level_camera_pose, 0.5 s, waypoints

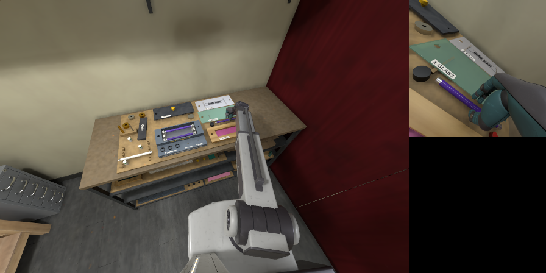R 191 785 775, 0 100 -1, -27 1 96, 21, tips 15 29 122, 24 66 123, 6 66 123, -8 32 78, -18 32 70. Base. Camera 1658, 0 80 60, 100 0 0
R548696444500600499473501596021t500500500i500500500m500500500r500500500l500500500 B500500500

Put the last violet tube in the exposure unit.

R547701444500600499473501596021i499500499m500500499r500499499 B500499500
